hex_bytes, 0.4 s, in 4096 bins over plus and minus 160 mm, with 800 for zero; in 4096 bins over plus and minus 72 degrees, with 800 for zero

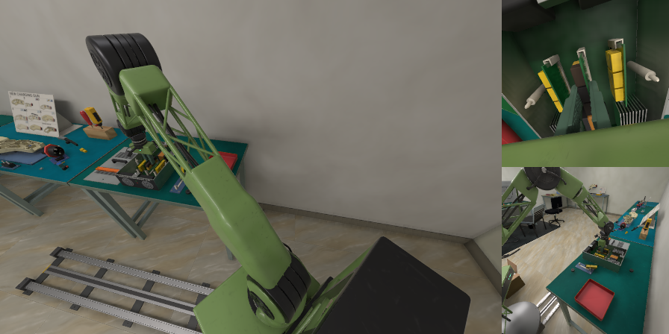R -568 634 726, 0 100 0, -98 0 18, 15. Camera 693, 0 67 74, 100 0 0

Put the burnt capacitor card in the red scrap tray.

7F27B75C57F47F5847FFA
